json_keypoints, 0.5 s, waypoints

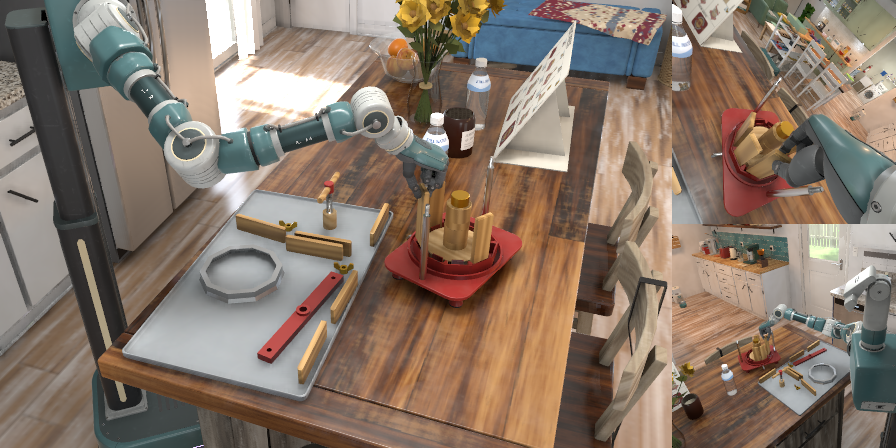R 594 -535 197, 5 1 -100, 99 -12 5, 0, tips 17 35 124, 17 55 126, 7 45 63, -11 43 56, -22 42 51. Base. Camera 79 -1581 904, 25 79 -56, 95 -31 -2
{"arm": {"points": [588.4, -536.1, 316.8, 584.1, -533.4, 196.5, 604.0, -535.8, 197.4], "thumb": [16.9, 34.9, 124.2], "index": [17.0, 54.9, 125.7], "middle": [6.5, 44.7, 62.7], "ring": [-10.5, 42.6, 55.9], "little": [-21.9, 42.2, 50.9]}, "base": [0.0, 0.0, 0.000]}

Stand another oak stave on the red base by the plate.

{"arm": {"points": [589.1, -537.6, 310.0, 587.0, -533.9, 189.7, 607.1, -536.0, 191.0], "thumb": [18.8, 46.0, 120.9], "index": [18.5, 44.3, 121.9], "middle": [6.5, 44.7, 62.6], "ring": [-10.8, 42.8, 55.6], "little": [-21.0, 41.3, 51.6]}}
